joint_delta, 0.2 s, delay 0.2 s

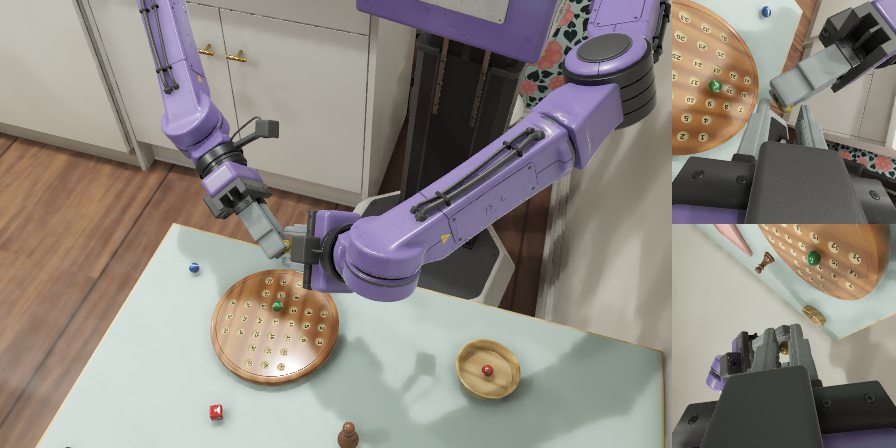R joints 100 38 55 90 34 -21 11, 614 -30 109, 38 85 -36, -63 -4 -78, 15. L joints 95 12 63 45 7 -87 -14, 604 -4 113, -25 -70 -67, -73 -31 61, 30. Torso joints 748. Camera 1007 275 778, -55 -30 -78, -48 88 0

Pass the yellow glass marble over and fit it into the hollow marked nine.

R500500500500500500500496 L500499500499500500500488
